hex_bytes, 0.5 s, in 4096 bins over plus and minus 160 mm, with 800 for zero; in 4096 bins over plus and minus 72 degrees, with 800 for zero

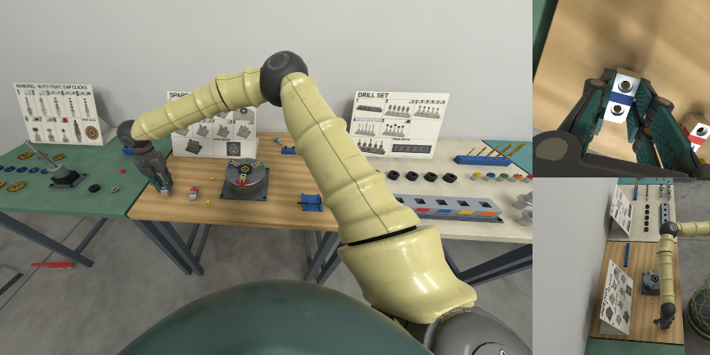R -411 528 487, 0 100 0, 99 0 16, 25. Base. Head -15 45. Camera 1425, 0 71 71, 100 0 0

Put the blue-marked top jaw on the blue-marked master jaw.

870C1B55B80480B653E51800800800800800
